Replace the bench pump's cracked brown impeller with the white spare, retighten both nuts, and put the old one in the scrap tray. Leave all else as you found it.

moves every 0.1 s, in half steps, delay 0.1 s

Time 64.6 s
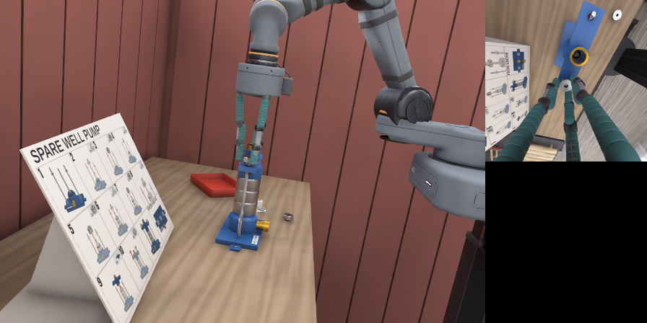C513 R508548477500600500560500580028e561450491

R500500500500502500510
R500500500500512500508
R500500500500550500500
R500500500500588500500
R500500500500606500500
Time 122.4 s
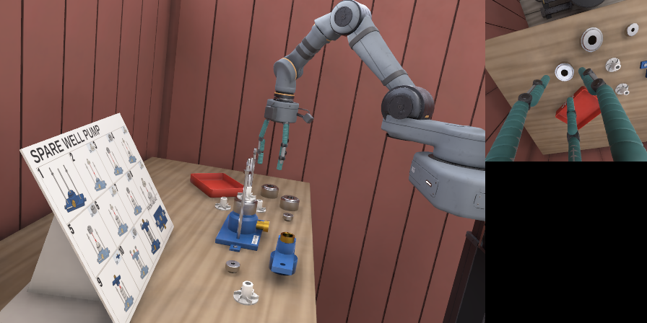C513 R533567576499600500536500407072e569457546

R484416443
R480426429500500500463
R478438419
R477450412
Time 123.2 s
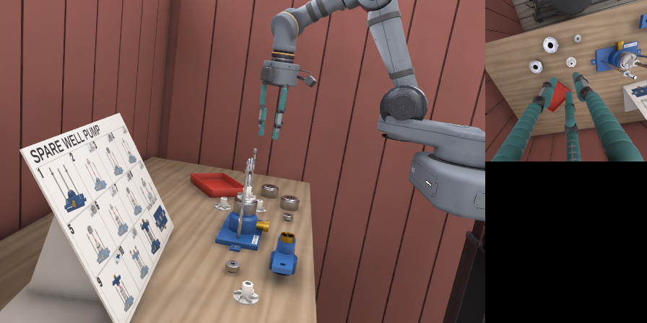C513 R523542538500600501537501407035e574445520

R475486400
R473488399
R472492401
R472496401
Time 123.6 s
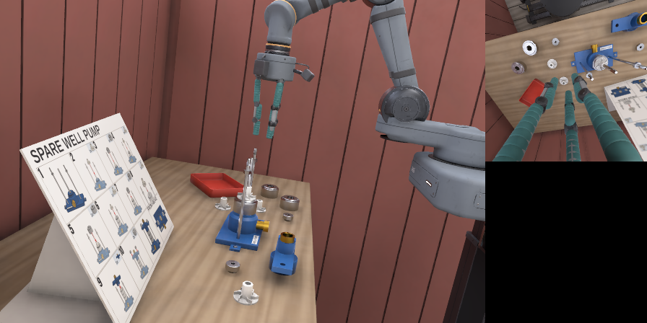C513 R518540519500600501537501407035e572444508

R475498400
R476504402
R477524417
R481548436
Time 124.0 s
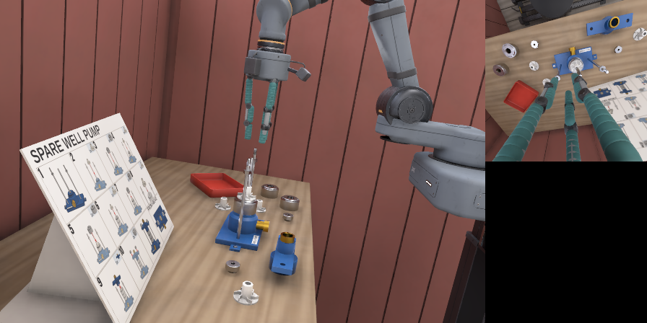C513 R512541498500600501537501407035e566446497

R490566466
R498572490
R502574501
R501572503
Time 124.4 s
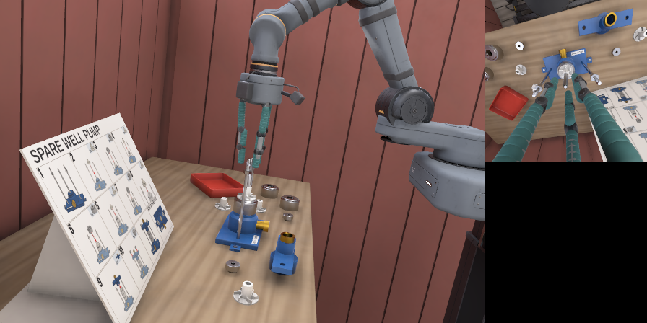C513 R511557493501600500537500407035e559449494

R499562502
R499548502
R501534503
R501524503
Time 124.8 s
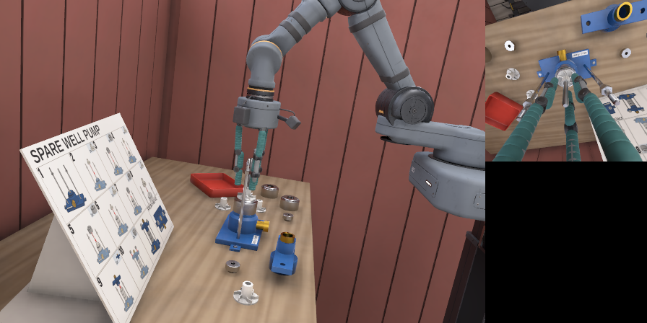C513 R511569493500600500537500407035e553453495

R500512500
R500504500
hold
R500500500500500500478
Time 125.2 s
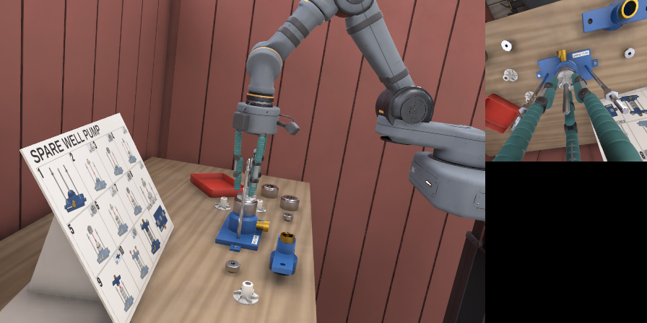C513 R511570493500600500537500407035e552454495

hold
hold
hold
hold
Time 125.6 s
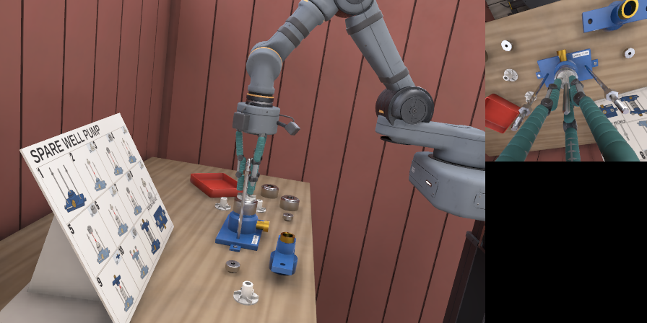C513 R511570493500600500537500407018e552454495

hold
hold
hold
R500484500
R500468500
